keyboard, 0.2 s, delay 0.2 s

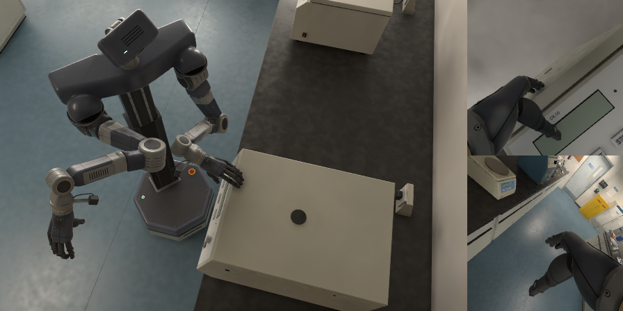R -501 1259 334, 0 100 0, -16 0 -99, 96, tips 15 -12 123, 21 106 124, 4 106 125, -13 107 122, -28 104 102. L -3 1411 599, 53 80 -28, -71 60 38, 96, tips 15 12 123, 21 -108 123, 4 -110 124, -13 -109 121, -28 -105 102. Camera 2638, 1 89 46, 100 -2 0

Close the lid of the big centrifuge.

L> x5
